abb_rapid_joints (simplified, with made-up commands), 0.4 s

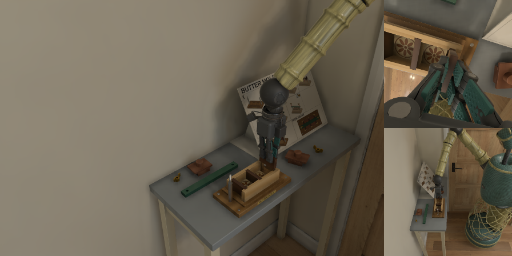R joints 140 11 26 114 -41 -39 64, 661 -80 120, 1 0 -100, -27 -96 0, 11. Torso joints 643. Camera 301 778 805, 53 -66 -53, -80 -59 -6
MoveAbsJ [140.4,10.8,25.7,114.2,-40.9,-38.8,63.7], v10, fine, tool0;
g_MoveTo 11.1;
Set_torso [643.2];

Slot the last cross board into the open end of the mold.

MoveAbsJ [139.9,10.2,25.6,113.5,-40.5,-39.4,63.9], v20, fine, tool0;
g_MoveTo 0.0;
